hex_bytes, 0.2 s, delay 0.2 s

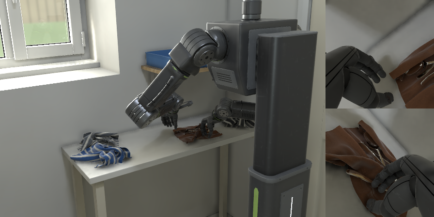R 192 606 1571, -4 99 13, -52 -13 84, 19, tips 13 23 104, 20 54 105, 5 55 105, -8 34 55, -18 33 50. L 36 558 1584, 16 97 17, 38 10 -92, 25, tips 12 -20 105, 18 -58 105, 4 -58 106, -11 -59 102, -23 -60 92. Base. Camera 1420, -1 29 96, 100 3 0

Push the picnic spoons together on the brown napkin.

80A7EC7FD8348107FC81A7FF7D880080081B800800828800800800800800800800800800800800800800AF5800800800800800800800800800800800800800800800800800800
